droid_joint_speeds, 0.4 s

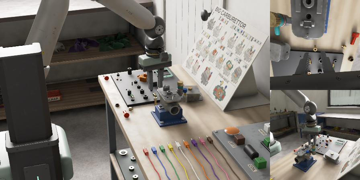R joints 73 20 -6 109 2 51 91, 139 -459 935, 0 0 -100, -16 99 0, 28. Torso joints 463. Camera -1285 -23 1649, 87 -22 -44, -26 -96 -3

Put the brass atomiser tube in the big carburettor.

[0.03, 0.10, 0.04, 0.06, 0.01, -0.15, -0.23, 0.75, 0.000]
